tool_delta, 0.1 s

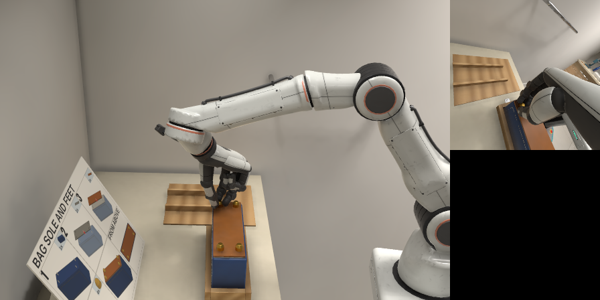R 11 721 1156, -1 100 0, 72 0 70, 6, tips 20 52 176, 34 78 178, 9 80 178, -14 59 82, -31 58 74. Base. Camera 862, 2 45 89, 100 -4 0

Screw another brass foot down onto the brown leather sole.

R500500499500501451503t500499500i500502500m500503500r500500500l501500501 B500500500
